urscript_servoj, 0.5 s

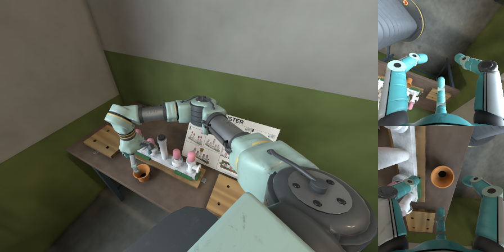R joints 76 25 -83 90 -140 112 115, 526 -104 159, 0 -1 -100, -6 100 -1, 96, tips 0 -56 146, 49 28 147, -48 28 147. L joints 96 70 -82 117 -127 127 86, 400 371 321, 0 0 -100, 11 99 0, 63, tips 0 40 146, 34 -19 146, -34 -20 146. Torso joints 504. Base. Head -38 42. Camera 93 -49 696, 58 -46 -67, -62 -79 0
servoj([1.3216, 0.4277, -1.4408, 1.5667, -2.4381, 1.9543, 1.9991]) # right
rq_move(83) # right
set_thumb([0.000, -0.056, 0.146]) # right
set_index([0.049, 0.028, 0.147]) # right
set_middle([-0.048, 0.028, 0.147]) # right
servoj([1.6794, 1.2257, -1.4239, 2.0419, -2.2127, 2.2169, 1.5042]) # left
rq_move(142) # left
set_thumb([0.000, 0.040, 0.146]) # left
set_index([0.034, -0.019, 0.146]) # left
set_middle([-0.034, -0.020, 0.146]) # left
set_torso([0.504])
set_base([0.000, 0.000, 0.0000])
set_head([-0.6638, 0.7332])

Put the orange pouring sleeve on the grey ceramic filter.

servoj([1.2009, 0.3968, -1.4534, 1.4914, -2.4921, 1.8353, 2.0172]) # right
rq_move(82) # right
set_middle([-0.049, 0.028, 0.147]) # right
rq_move(143) # left
set_middle([-0.034, -0.019, 0.146]) # left
set_base([0.000, 0.000, 0.0004])
set_head([-0.6627, 0.7336])
